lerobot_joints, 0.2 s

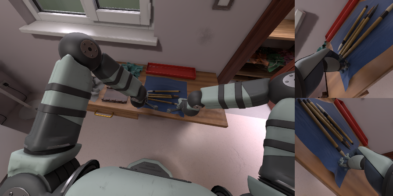R joints 112 20 46 116 49 32 -1, 485 -114 812, -2 0 -100, 100 0 -2, 0, tips 12 41 104, 18 42 106, 6 41 105, -10 38 103. L joints 120 4 33 114 38 28 11, 494 91 812, 1 0 -100, -100 -1 -1, 0, tips 12 -42 104, 19 -41 105, 4 -38 105, -11 -38 102. Torso joints 686. Base. Head 10 55. Camera 125 13 1408, 56 10 -82, 17 -98 0
{"right_j1.pos": 111.9, "right_j2.pos": 20.0, "right_j3.pos": 45.8, "right_j4.pos": 116.0, "right_j5.pos": 48.7, "right_j6.pos": 32.1, "right_j7.pos": -0.9, "right_grip.pos": 0, "right_thumb_x.pos": 12.2, "right_thumb_y.pos": 41.1, "right_thumb_z.pos": 104.1, "right_index_x.pos": 18.4, "right_index_y.pos": 42.1, "right_index_z.pos": 105.5, "right_middle_x.pos": 5.6, "right_middle_y.pos": 40.8, "right_middle_z.pos": 104.9, "right_ring_x.pos": -10.5, "right_ring_y.pos": 38.5, "right_ring_z.pos": 102.6, "left_j1.pos": 119.7, "left_j2.pos": 3.6, "left_j3.pos": 33.1, "left_j4.pos": 113.9, "left_j5.pos": 37.6, "left_j6.pos": 27.6, "left_j7.pos": 11.2, "left_grip.pos": 0, "left_thumb_x.pos": 11.9, "left_thumb_y.pos": -42.4, "left_thumb_z.pos": 103.5, "left_index_x.pos": 18.7, "left_index_y.pos": -41.0, "left_index_z.pos": 105.2, "left_middle_x.pos": 3.6, "left_middle_y.pos": -37.8, "left_middle_z.pos": 105.1, "left_ring_x.pos": -10.8, "left_ring_y.pos": -38.3, "left_ring_z.pos": 102.3, "t1.pos": 685.7, "forward.pos": 0.0, "left.pos": 0.0, "turn_left.pos": 0.0, "pan.pos": 10.0, "tilt.pos": 55.1}

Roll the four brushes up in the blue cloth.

{"right_j1.pos": 111.0, "right_j2.pos": 20.1, "right_j3.pos": 46.1, "right_j4.pos": 112.4, "right_j5.pos": 47.3, "right_j6.pos": 30.3, "right_j7.pos": -4.1, "right_grip.pos": 0, "right_thumb_x.pos": 16.6, "right_thumb_y.pos": 69.1, "right_thumb_z.pos": 89.4, "right_index_x.pos": 15.9, "right_index_y.pos": 25.8, "right_index_z.pos": 97.4, "right_middle_x.pos": 4.4, "right_middle_y.pos": 32.9, "right_middle_z.pos": 100.4, "right_ring_x.pos": -10.5, "right_ring_y.pos": 38.4, "right_ring_z.pos": 102.6, "left_j1.pos": 119.3, "left_j2.pos": 4.0, "left_j3.pos": 32.6, "left_j4.pos": 110.9, "left_j5.pos": 36.2, "left_j6.pos": 25.7, "left_j7.pos": 8.6, "left_grip.pos": 0, "left_thumb_x.pos": 15.9, "left_thumb_y.pos": -66.9, "left_thumb_z.pos": 90.4, "left_index_x.pos": 14.9, "left_index_y.pos": -23.8, "left_index_z.pos": 96.3, "left_middle_x.pos": 4.1, "left_middle_y.pos": -29.8, "left_middle_z.pos": 100.3, "left_ring_x.pos": -10.8, "left_ring_y.pos": -38.2, "left_ring_z.pos": 102.3, "t1.pos": 684.9, "forward.pos": -12.7, "left.pos": 0.0, "turn_left.pos": 0.0, "pan.pos": 10.1, "tilt.pos": 55.0}
